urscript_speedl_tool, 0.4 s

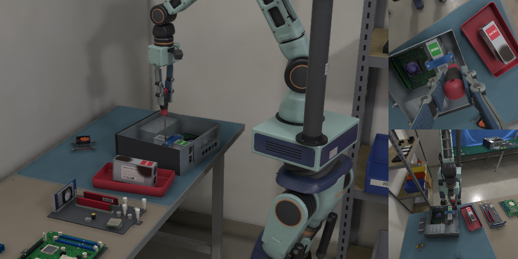R -99 680 1920, -1 100 0, -62 0 -79, 29. Base. Camera 945, 0 38 92, 100 0 0

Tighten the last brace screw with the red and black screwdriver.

speedl(in_tool([0.004, 0.006, -0.001, 0.01, 0.00, -2.14]), a=5)
rq_move(219)
set_base([0.000, 0.000, 0.000])
